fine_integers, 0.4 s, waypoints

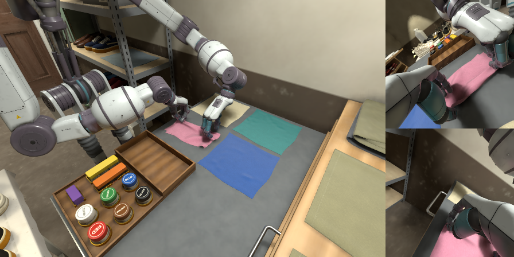R 348 212 29, 0 -1 -100, 20 98 -1, 0, tips 23 66 148, 30 81 153, 6 65 152. L 538 211 35, 2 0 -100, 20 98 0, 42, tips 21 -26 154, 30 -89 154, 6 -89 155. Base. Camera 804 -412 606, -39 66 -64, 87 50 -2
34828,21182,2891,3218,31248,-211,0,2319,6583,14784,3001,8103,15289,586,6477,15162,53848,21079,3502,3191,31064,20,4244,2082,-2640,15359,3008,-8927,15433,554,-8921,15469,0,0,0

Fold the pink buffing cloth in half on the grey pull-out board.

34821,21187,2878,3218,31250,-213,0,2338,7141,14522,2977,7484,15114,601,6336,15090,53895,21129,2010,3185,31068,17,4239,2082,-2590,15329,3013,-8885,15503,558,-8931,15466,-14,0,-3
